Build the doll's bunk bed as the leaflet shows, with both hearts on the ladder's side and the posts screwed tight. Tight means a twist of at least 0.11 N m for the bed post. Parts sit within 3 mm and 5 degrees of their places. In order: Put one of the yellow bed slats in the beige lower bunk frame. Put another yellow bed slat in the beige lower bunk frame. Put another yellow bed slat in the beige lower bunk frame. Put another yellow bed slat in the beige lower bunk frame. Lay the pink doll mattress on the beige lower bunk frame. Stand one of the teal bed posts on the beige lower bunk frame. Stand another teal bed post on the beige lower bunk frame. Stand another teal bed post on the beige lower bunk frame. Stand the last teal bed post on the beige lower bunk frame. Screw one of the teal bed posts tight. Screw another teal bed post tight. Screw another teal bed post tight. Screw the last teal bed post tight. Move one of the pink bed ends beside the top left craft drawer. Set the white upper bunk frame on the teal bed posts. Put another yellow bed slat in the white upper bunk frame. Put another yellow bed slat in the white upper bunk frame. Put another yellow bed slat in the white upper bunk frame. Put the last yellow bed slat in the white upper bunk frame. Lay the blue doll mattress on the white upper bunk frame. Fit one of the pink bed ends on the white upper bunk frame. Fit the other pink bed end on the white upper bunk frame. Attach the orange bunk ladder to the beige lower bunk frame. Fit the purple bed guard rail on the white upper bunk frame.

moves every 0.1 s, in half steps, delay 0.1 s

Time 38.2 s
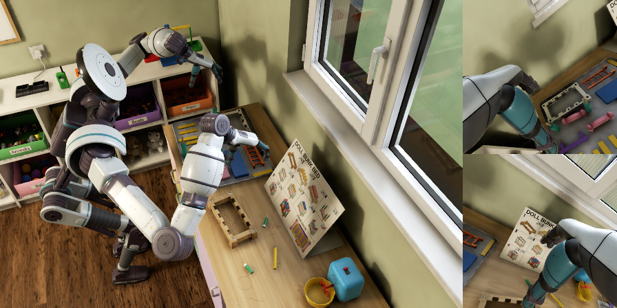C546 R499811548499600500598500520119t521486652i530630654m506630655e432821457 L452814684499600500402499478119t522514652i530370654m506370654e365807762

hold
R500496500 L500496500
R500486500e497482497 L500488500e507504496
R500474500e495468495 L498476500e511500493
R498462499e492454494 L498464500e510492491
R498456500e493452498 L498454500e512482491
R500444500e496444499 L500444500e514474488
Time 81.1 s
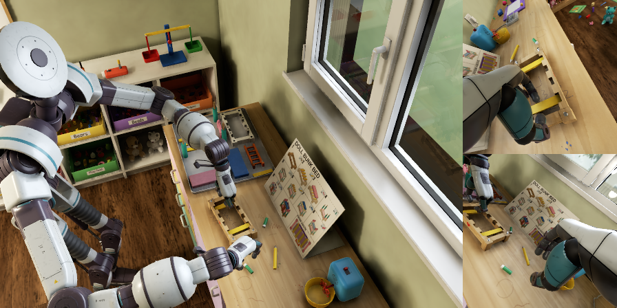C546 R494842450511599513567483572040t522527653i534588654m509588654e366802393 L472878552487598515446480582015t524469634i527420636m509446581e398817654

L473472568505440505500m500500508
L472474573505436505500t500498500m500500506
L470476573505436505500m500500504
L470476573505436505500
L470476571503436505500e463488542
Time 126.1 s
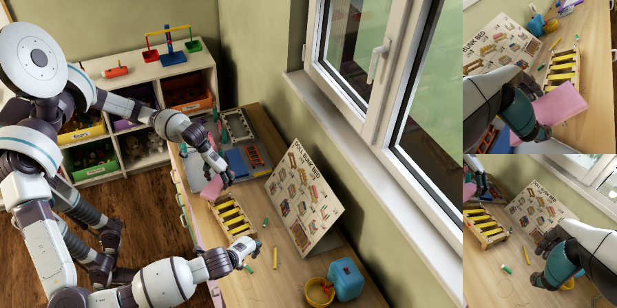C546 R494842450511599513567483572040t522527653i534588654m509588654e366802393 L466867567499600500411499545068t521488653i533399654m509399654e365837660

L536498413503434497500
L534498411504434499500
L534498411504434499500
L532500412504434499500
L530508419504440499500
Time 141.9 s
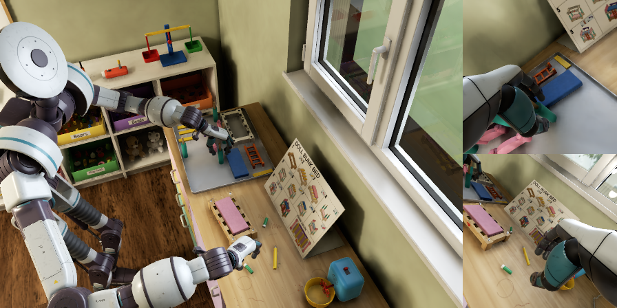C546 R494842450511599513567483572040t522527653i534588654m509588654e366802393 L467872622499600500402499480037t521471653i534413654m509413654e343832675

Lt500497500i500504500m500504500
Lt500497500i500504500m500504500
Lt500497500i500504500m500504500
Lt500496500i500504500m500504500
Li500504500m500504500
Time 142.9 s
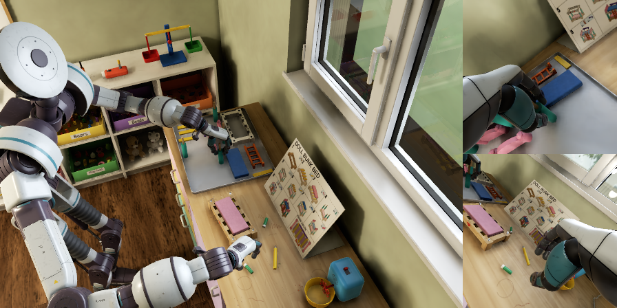C546 R494842450511599513567483572040t522527653i534588654m509588654e366802393 L467872622499600500402499480018t522462654i534424655m509424655e343832675

Lt501489497i499504498m500504498
Lt502485496i499506498m500507498
L502492493500502500500t502487497i499507498
L505480480500506500500
L513470460500510500500m499507497
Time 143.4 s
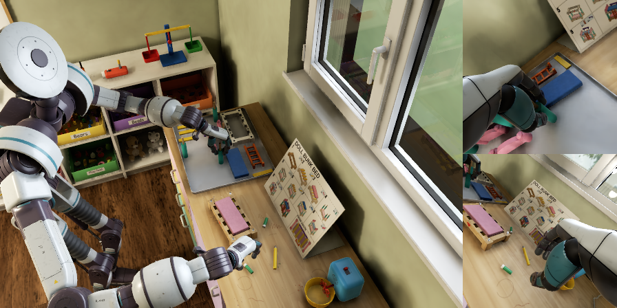C546 R494842450511599513567483572040t522527653i534588654m509588654e366803393 L467872621499600500402499480015t522460653i534424654m509424654e343832675

L520466438500516500500
L527464415500520500500
L531464400500524500500
L536468393500526500500e575508455
L536470393498528500500
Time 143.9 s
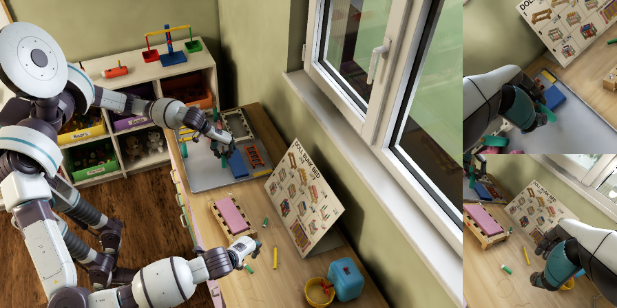C546 R494842450511599513567483572040t522527653i534588654m509588654e366802393 L472864605499600501400499494015t522460653i534424654m509425654e355834669

L536472393498528500500
L535476391498528500500
L537478390500528498500
L537478390498528499500
L535482391498528499500
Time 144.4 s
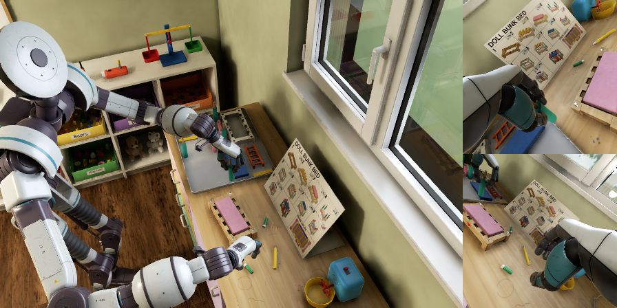C546 R494842450511599513567483572040t522527653i534588654m509588654e366802393 L481858578499600501402498518015t522460653i534424654m509425654e374836655

L535484391498528499500
L535488391500528498500
L537490390500528500500
L535494389500528500500
L535496389498528499500
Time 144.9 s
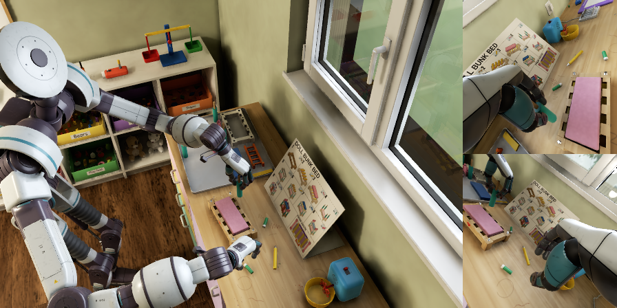C546 R494842450511599513567483572040t522527653i534588654m509588654e366802393 L491854551499600501409498541015t522460653i534424654m509425654e391835637

L535500389498528499500
L535502389498528499500
L532502393500526498500
L528506405498522499500
L523506424498518499500
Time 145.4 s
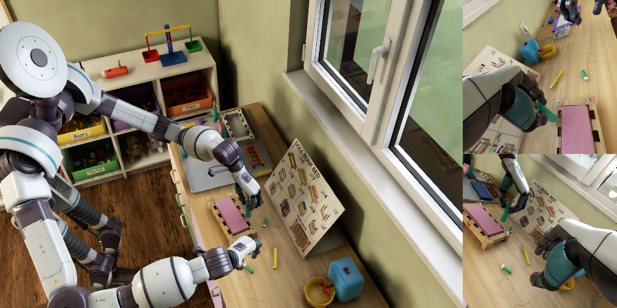C546 R494842450511599513567483572040t522527653i534588654m509588654e366802393 L499854523499600501421498562015t522460653i534424654m509425654e405831617

L515506451498512499500
L508504475500508498500
hold
L502500500
hold
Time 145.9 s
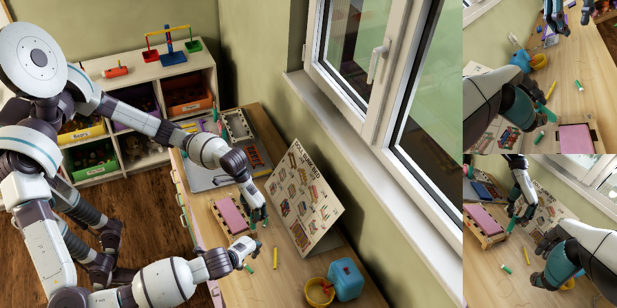C546 R494842450511599513567483572040t522527653i534588654m509588654e366802393 L503856512499600501428499569015t522460653i534424654m509425654e410828608

Lt500487496m500505498
hold
L500506500
L498512500
L498516500
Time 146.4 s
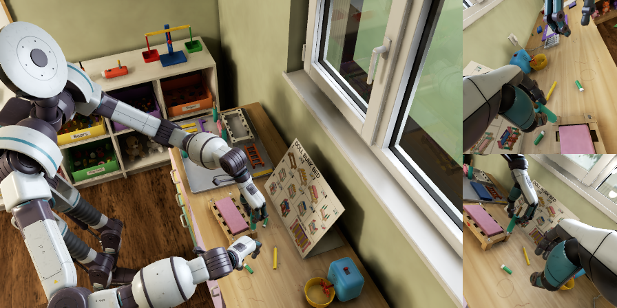C546 R494842450511599513567483572040t522527653i534588654m509588654e366802393 L503856511500600501428499569015t521460653i534424655m509424654e409828608

L498516500
L500516500
L498516500
L500512500
L500508500
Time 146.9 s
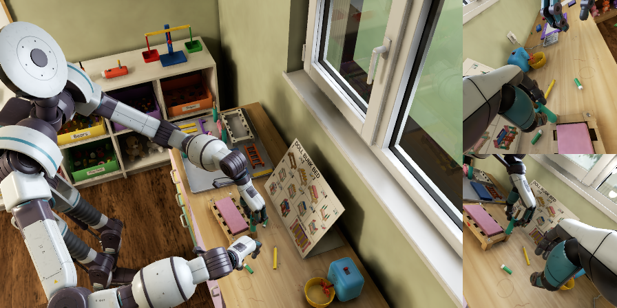C546 R494842450511599513567483572040t522527653i534588654m509588654e366802393 L503860512500600501428499569015t521460653i534424655m509424654e408830608

L500504500
hold
hold
Lt501494499i499504499m500503499e505496505
Lt500501500i500501500m500501500
L500500500i500499500m500499500
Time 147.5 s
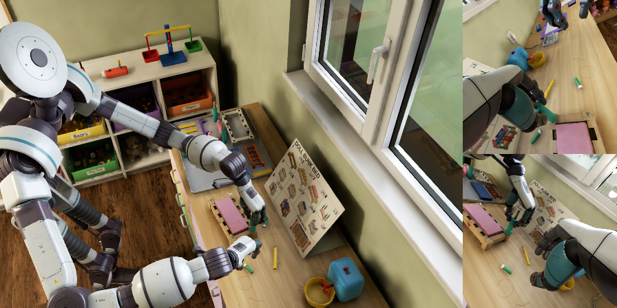C546 R494842450511599513567483572040t522527653i534588654m509588654e366802393 L503861512500600501428500569015t521460653i534424654m509424654e408830609

Li500499500
Lt500500499i500499500m500499500
Lt500501500i500498500m500498500
Lt500505500i500494500m500494500
Lt500509501i500491500m500490500
Lt500510500i500490500m500489500
Lm500493500
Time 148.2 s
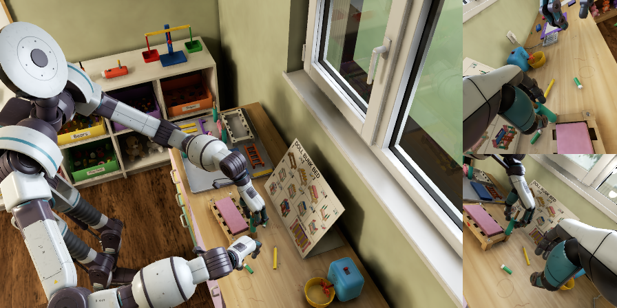C546 R494842450511599513567483572040t522527653i534588654m509588654e366802393 L503861512500600501428499569028t521466653i534417655m509418654e408830609

hold
hold
hold
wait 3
L500492500
L500478500
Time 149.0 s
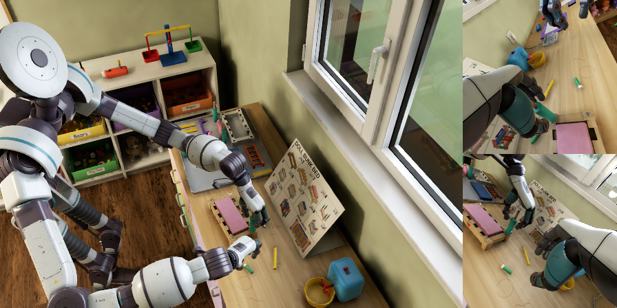C546 R494842450511599513567483572040t522527653i534588654m509588654e366802393 L503861512500600501428499569042t521473653i534411655m509411654e408830609

L500460500
L500448498
L501440498502500500500
L501438498
L499440506
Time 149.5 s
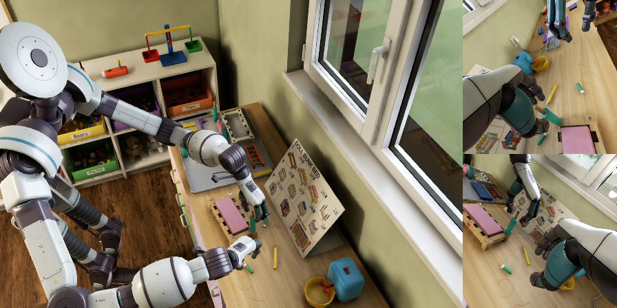C546 R494842450511599513567483572040t522527653i534588654m509588654e366802393 L503849511500600501428499569042t521473653i534411655m509411654e411827609

L496444519
L491454541500504502500
L487468565500506502500
L483480591500508500500
L479492608498508500500
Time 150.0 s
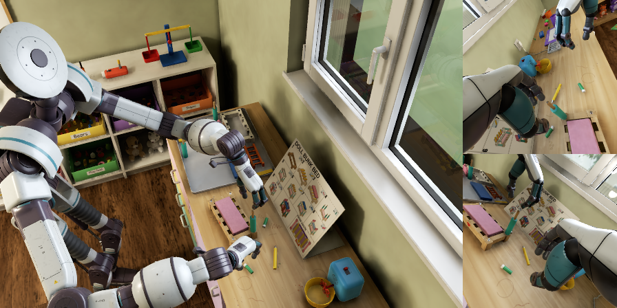C546 R494842449511599513567483572040t522527653i534588654m509588654e366802393 L501838521500600502430499571042t521473653i534411655m509411654e413823615

L477498617499510502500
L477500619499510502500
L477500617500510502500
L475500617500508502500
L475502617501508504500
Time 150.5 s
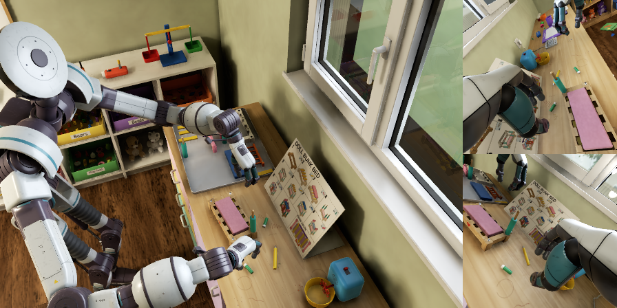C546 R494842450511599513567483572040t522527653i534588654m509588654e366802393 L495837549501600501436500577042t521473653i534411655m509411654e404824637

L475504619501510504500
L477506617500510502500
L477506619499510502500
L477510617499510502500
L475512617500510502500
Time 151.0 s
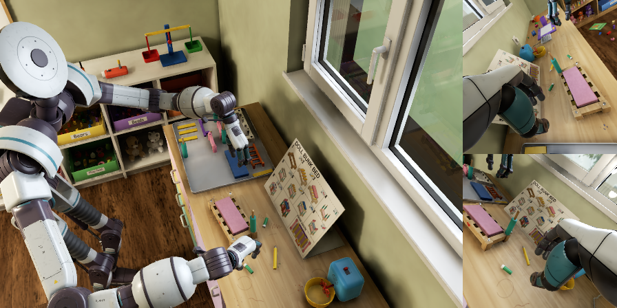C546 R494842450511599513567483572040t522527653i534588654m509588654e366802393 L488837578500600500442500582042t521473653i534411655m509411654e391820658

L475514617500510502500
L477514617500508502500
L477518617500508502500
L476520615500510502500
L476522615499510502500
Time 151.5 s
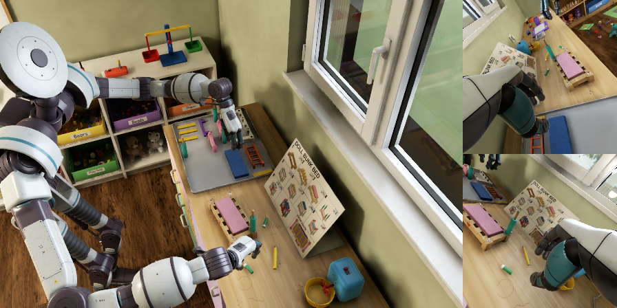C546 R494842450511599513567483572040t522527653i534588654m509588654e366802393 L482841606499600500449500586042t521473653i534411655m509411654e377815676

L476522615499510502500
L476522615500508502500
L476522615502508501500
L476522613502510501500
L476524613500510502500
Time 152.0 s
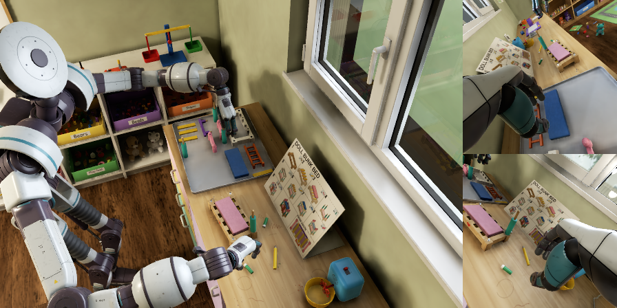C546 R494842450511599513567483572040t522527653i534588654m509588654e366802393 L476846635499600500456500590042t521473653i534411655m509411654e364808687

L478526604500508502500
L482530589500506502500
L487526565502506500500
L492522537
L496514517
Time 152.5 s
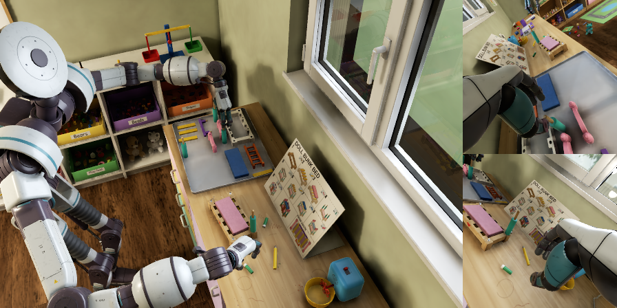C546 R494842450511599513567483572040t522527653i534588654m509588654e366802393 L471852657499600499463500593042t521473653i534411655m509411654e356804693

hold
hold
hold
L500520500
L500540500
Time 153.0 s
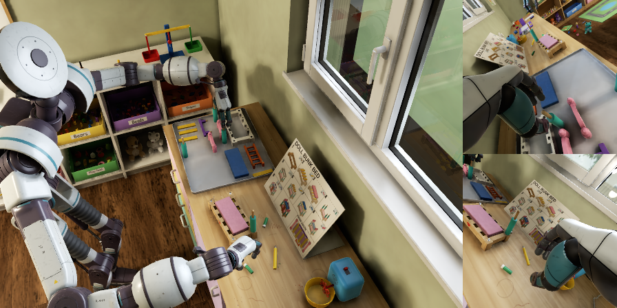C546 R494842450511599513567483572040t522527653i534588654m509588654e366802393 L471853658499600500463499593042t521473653i534411655m509411654e356804693

L500560498
L500562500502500500500
L498562500
L498552500
L500536498
